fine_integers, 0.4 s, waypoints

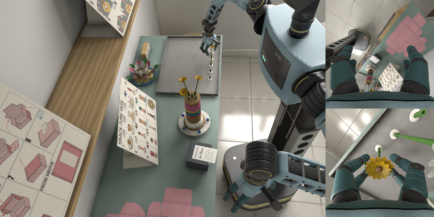R 171 -627 72, 1 0 -100, 88 47 1, 42, tips 19 -29 131, 19 29 131, -19 29 131, -19 -29 131. L 369 428 544, 0 0 -100, 96 28 0, 112, tips 19 66 131, 19 -66 131, -19 -66 131, -19 66 131. Base. Camera 554 652 1362, 0 -58 -81, -97 20 -14
17123,-62669,7168,16164,26833,51,4197,1854,-2881,13070,1857,2936,13087,-1857,2901,13086,-1857,-2922,13067,36929,42783,54407,-18887,-25069,11,11170,1855,6610,13105,1857,-6608,13104,-1857,-6608,13104,-1857,6614,13102,0,0,0

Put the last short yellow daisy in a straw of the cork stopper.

17106,-62675,7182,16166,26831,51,2948,1854,-2255,13068,1857,2196,13090,-1857,2160,13088,-1857,-2351,13068,36883,42785,54431,-18891,-25078,16,11170,1856,6610,13104,1857,-6608,13104,-1857,-6608,13104,-1857,6614,13102,5,16,1
